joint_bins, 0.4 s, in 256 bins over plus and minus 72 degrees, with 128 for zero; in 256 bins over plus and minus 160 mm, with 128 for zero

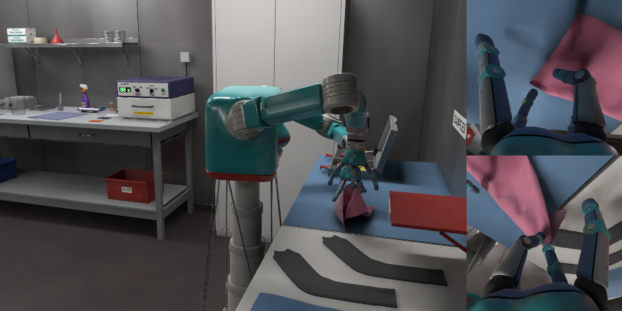R joints 102 53 -101 117 -81 65 -2, 384 -159 163, -1 0 -100, -15 -99 0, 0, tips 0 -6 125, 75 0 122, 0 4 127, -75 0 122. L joints 61 28 -69 99 -114 90 34, 400 75 39, 0 1 -100, 70 -71 0, 38, tips 0 27 123, 89 0 115, 0 -25 123, -90 0 114. Torso joints 504. Base. Camera 232 -1601 628, -17 95 -25, 98 17 -1

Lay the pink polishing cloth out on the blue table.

128 128 128 128 128 128 128 0 128 128 128 128 128 128 128 128 128 128 128 128 126 126 124 123 125 123 120 80 128 128 128 128 128 128 128 130 128 127 128 128 128 128 128 128
